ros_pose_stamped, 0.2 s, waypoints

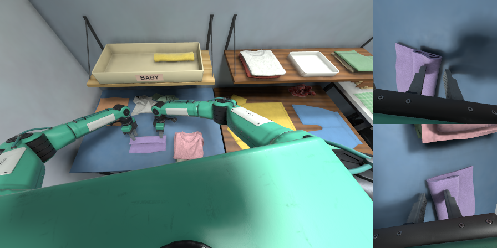R 511 89 30, -34 13 -93, -92 13 36, 34. L 530 270 30, -35 -3 -94, 93 -16 -34, 34. Base. Camera 123 -10 806, 49 -9 -87, -18 -98 0
right_pose: {position: {x: 0.5106, y: 0.0887, z: 0.0302}, orientation: {x: 0.637, y: -0.748, z: -0.164, w: 0.088}}
right_gripper: {position: 0.0344}
left_pose: {position: {x: 0.5303, y: 0.2696, z: 0.0295}, orientation: {x: -0.747, y: -0.640, z: 0.147, w: 0.104}}
left_gripper: {position: 0.0342}
base: {forward: 0.0000, left: 0.0000, turn_left: 0.000}

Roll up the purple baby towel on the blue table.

right_pose: {position: {x: 0.5105, y: 0.0887, z: 0.0235}, orientation: {x: 0.637, y: -0.747, z: -0.166, w: 0.090}}
left_pose: {position: {x: 0.5305, y: 0.2707, z: 0.0230}, orientation: {x: -0.746, y: -0.641, z: 0.146, w: 0.107}}
base: {forward: 0.0000, left: 0.0000, turn_left: 0.001}
